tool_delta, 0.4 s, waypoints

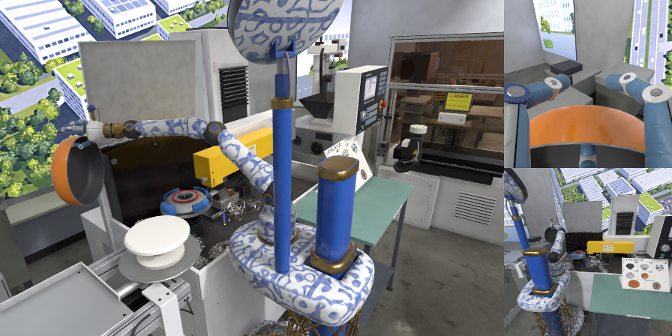R -728 294 1144, -100 0 -5, -4 50 87, 48, tips 0 -32 146, 28 16 146, -27 16 146. Base. Camera 947, -1 38 93, 100 4 0

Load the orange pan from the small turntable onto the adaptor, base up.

R486568456502499500485t500501500i500500500m513492496
